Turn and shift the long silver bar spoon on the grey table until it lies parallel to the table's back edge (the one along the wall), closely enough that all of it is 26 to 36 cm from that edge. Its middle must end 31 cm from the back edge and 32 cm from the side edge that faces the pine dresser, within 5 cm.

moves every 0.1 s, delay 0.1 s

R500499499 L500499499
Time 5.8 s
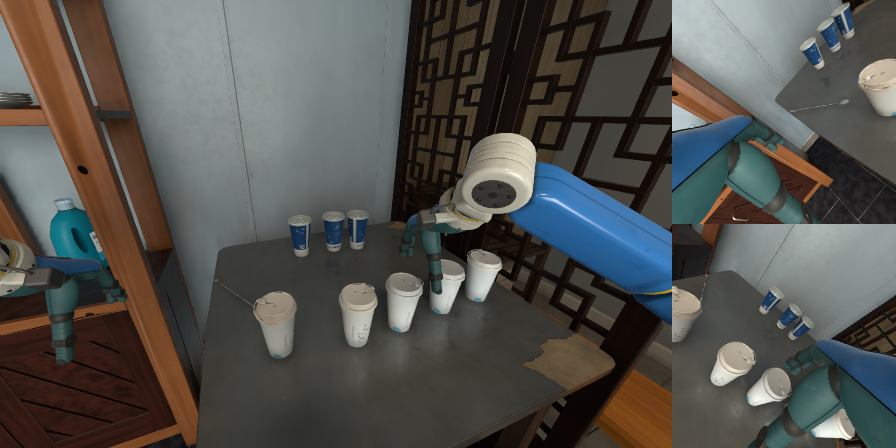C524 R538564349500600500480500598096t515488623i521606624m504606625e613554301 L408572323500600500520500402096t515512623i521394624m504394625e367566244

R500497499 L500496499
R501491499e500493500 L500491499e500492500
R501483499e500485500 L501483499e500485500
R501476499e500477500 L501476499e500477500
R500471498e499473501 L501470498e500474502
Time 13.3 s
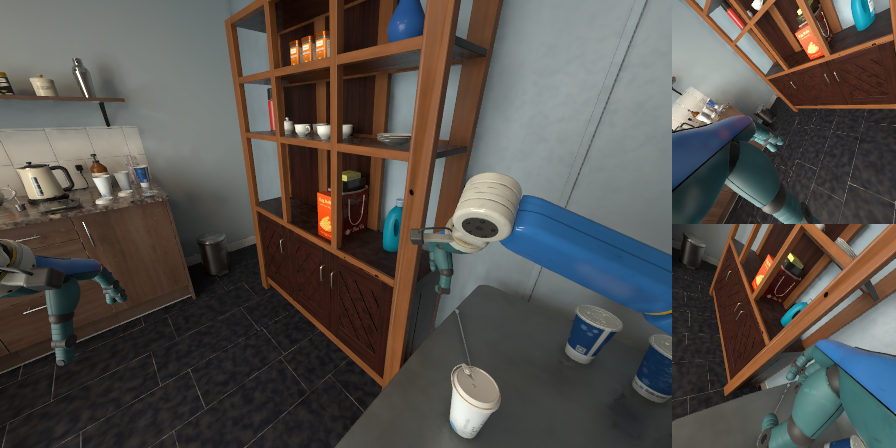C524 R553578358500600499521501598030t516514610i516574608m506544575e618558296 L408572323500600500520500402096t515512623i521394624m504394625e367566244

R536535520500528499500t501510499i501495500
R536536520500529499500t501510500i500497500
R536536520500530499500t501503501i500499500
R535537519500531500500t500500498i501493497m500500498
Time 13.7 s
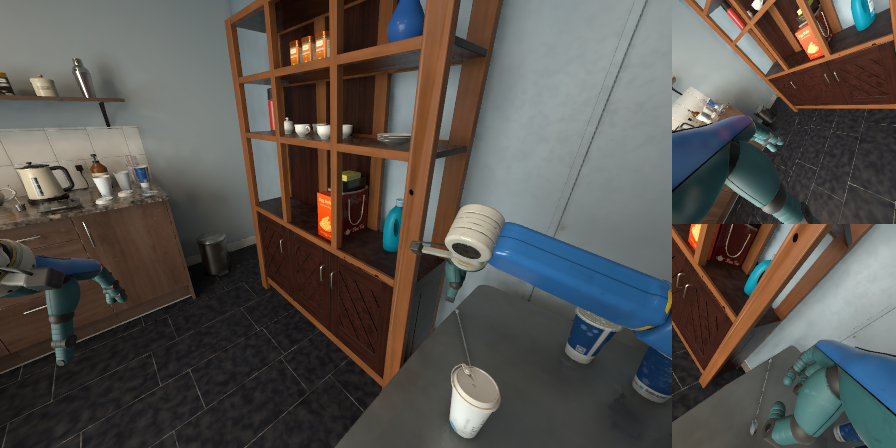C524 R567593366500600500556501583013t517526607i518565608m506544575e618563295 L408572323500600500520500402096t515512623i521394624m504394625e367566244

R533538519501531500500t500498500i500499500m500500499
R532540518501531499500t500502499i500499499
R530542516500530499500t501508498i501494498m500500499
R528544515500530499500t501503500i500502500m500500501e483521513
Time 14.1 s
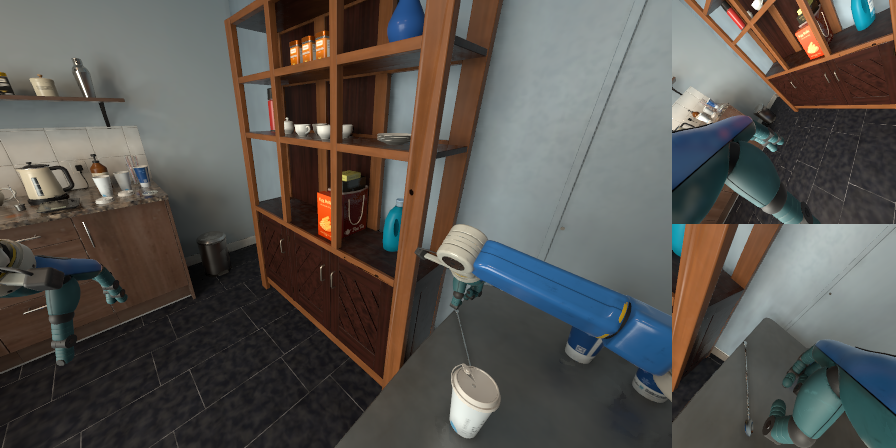C524 R580608374499600500585501553011t517527606i518562607m506544573e614571298 L408572323500600500520500402096t515512623i521394624m504394625e366566244

R526546515501529500500
R523547514501527499500t500498501i499505502
R521548512501525499500
R518549510501524499500
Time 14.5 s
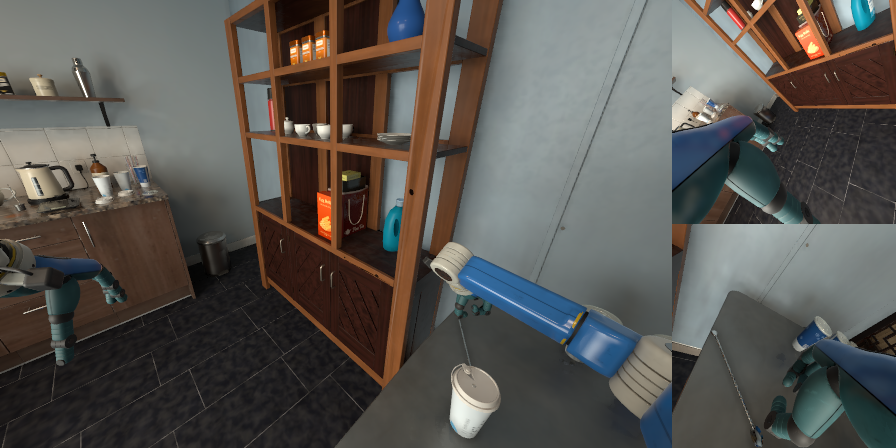C524 R590626380500600500599500517008t518530606i518564607m506543574e607579303 L408572323500600500520500402096t515512623i521394624m504394625e367566244

R516549509501522500500
R513546507500520500500
R510539505501517500500
R506530504501512500500
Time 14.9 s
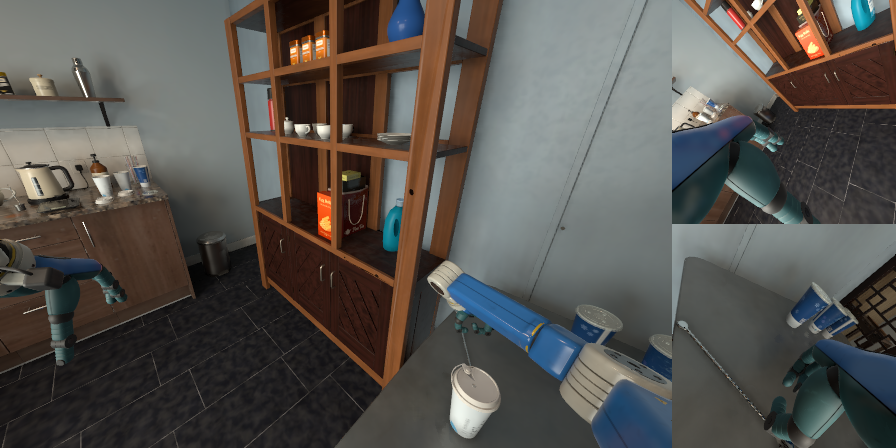C524 R597646384500600499599500486009t518530606i518564608m506543574e596588308 L408572323500600500520500402096t515512623i521394624m504394625e366566244

R504521502
R503512501
R502505500
hold
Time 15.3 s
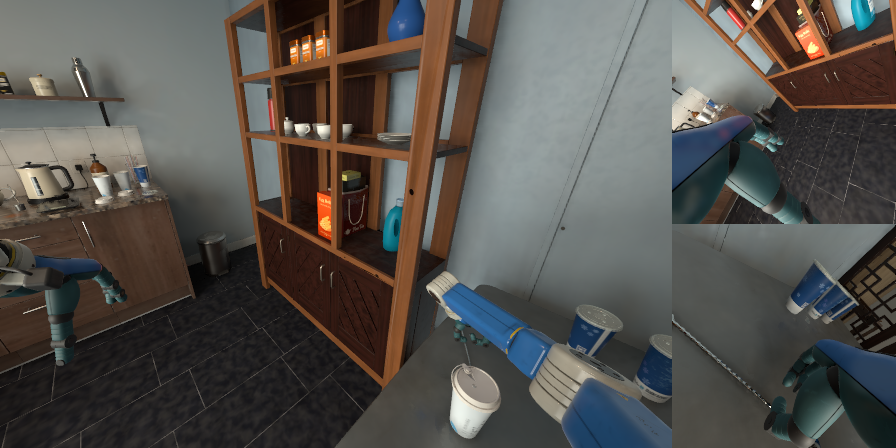C524 R599656385500600500597500475009t518530606i518564608m506543574e590591311 L408572323500600500520500402096t515512623i521394624m504394625e367566244

hold
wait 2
R500498498
R500497498
R500497498
